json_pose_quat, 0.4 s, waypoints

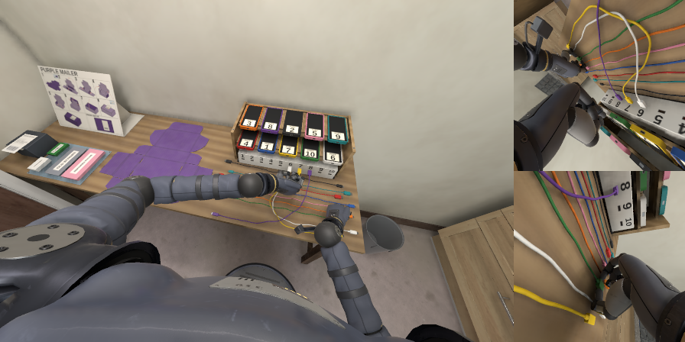R 417 -245 -1, 8 -58 -81, 100 4 7, 9, tips 16 30 105, 18 64 107, 6 43 74, -10 40 66, -21 39 59. L 503 -30 135, 94 -27 -20, 34 78 53, 0, tips 21 -44 80, 18 -48 125, 6 -44 75, -10 -40 66, -22 -39 60. Base. Head 14 55. Camera 118 18 668, 56 14 -82, 24 -97 0
{"right": {"position": [0.417, -0.245, -0.001], "rotation": [0.247, 0.665, 0.679, -0.188], "gripper": 0.009, "thumb": [0.016, 0.030, 0.105], "index": [0.018, 0.064, 0.107], "middle": [0.006, 0.043, 0.074], "ring": [-0.010, 0.040, 0.066], "little": [-0.021, 0.039, 0.059]}, "left": {"position": [0.503, -0.030, 0.135], "rotation": [0.625, 0.320, 0.706, 0.092], "gripper": 0.000, "thumb": [0.021, -0.044, 0.080], "index": [0.018, -0.048, 0.125], "middle": [0.006, -0.044, 0.075], "ring": [-0.010, -0.040, 0.066], "little": [-0.022, -0.039, 0.060]}, "base": [0.000, 0.000, 0.000], "head": [0.241, 0.960]}

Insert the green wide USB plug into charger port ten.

{"right": {"position": [0.418, -0.246, -0.005], "rotation": [0.245, 0.665, 0.680, -0.189], "gripper": 0.003, "thumb": [0.018, 0.033, 0.107], "index": [0.018, 0.059, 0.108], "middle": [0.006, 0.044, 0.074], "ring": [-0.010, 0.040, 0.067], "little": [-0.021, 0.039, 0.060]}, "left": {"position": [0.504, -0.030, 0.134], "rotation": [0.624, 0.320, 0.707, 0.092], "index": [0.017, -0.048, 0.124], "middle": [0.006, -0.043, 0.075]}, "head": [0.243, 0.959]}
